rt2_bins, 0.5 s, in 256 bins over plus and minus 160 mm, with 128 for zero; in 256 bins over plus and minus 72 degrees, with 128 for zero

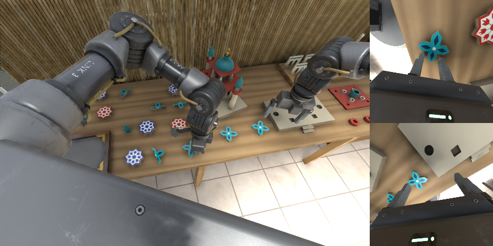R 601 -241 87, 0 0 -100, 5 -100 0, 110. L 396 53 33, 0 0 -100, 99 14 0, 36. Base. Head 17 57. Camera 117 20 645, 51 16 -84, 30 -96 0

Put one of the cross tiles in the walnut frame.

0 128 128 128 128 128 128 0 129 129 120 128 128 128 172 128 128 128 128 128
